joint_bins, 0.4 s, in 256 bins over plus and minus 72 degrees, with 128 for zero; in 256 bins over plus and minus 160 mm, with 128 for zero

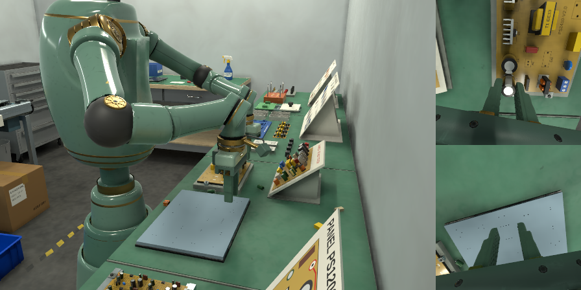R joints 31 64 -43 116 97 -106 97, 370 -347 907, 0 0 -100, -39 -92 0, 31. L joints 62 17 -81 84 91 -102 -22, 450 50 858, 0 -1 -100, -87 50 -1, 21. Torso joints 388. Base. Camera 297 -1138 1306, 5 95 -32, 100 -5 0

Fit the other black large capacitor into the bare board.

128 128 128 128 128 128 128 71 127 128 128 127 127 129 127 34 128 128 128 128
